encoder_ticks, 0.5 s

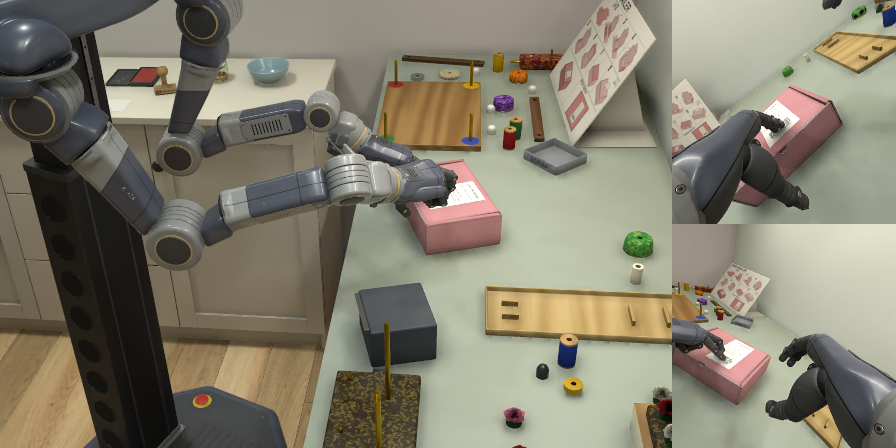R joints -29 38 5 69 42 -62 -27, 526 186 175, -6 51 -86, 59 71 38, 60, tips 15 9 125, 24 84 125, 6 84 125, -10 40 66, -21 39 60. L joints 17 -15 7 116 5 -52 0, 409 336 70, 23 3 -97, -89 -40 -22, 96, tips 15 12 123, 24 -106 124, 7 -107 126, -10 -40 66, -22 -39 60. Torso joints 650. Base. Camera 1073 -1029 978, -43 72 -54, 87 49 -4
1712,2481,2102,2828,2531,1345,1735,60,15,9,125,24,84,125,6,84,125,-10,40,66,-21,39,60,2244,1883,2133,3373,2108,1453,2054,96,15,12,123,24,-106,124,7,-107,126,-10,-40,66,-22,-39,60,650,0,0,2048

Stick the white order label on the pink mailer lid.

1712,2480,2101,2830,2530,1345,1736,60,15,9,125,24,84,125,6,85,125,-10,40,66,-21,39,59,2319,1947,2268,3514,2272,1209,1893,96,16,12,122,23,-106,125,6,-106,125,-10,-40,66,-21,-39,60,650,0,0,2048
